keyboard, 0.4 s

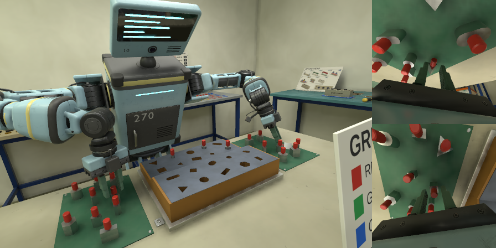R -240 330 471, 0 100 0, 66 0 75, 34. L 396 338 790, 37 91 -20, 49 -1 87, 28. Base. Camera 378, -2 29 96, 100 7 0

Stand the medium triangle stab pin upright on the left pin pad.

L> d3 f8 s2
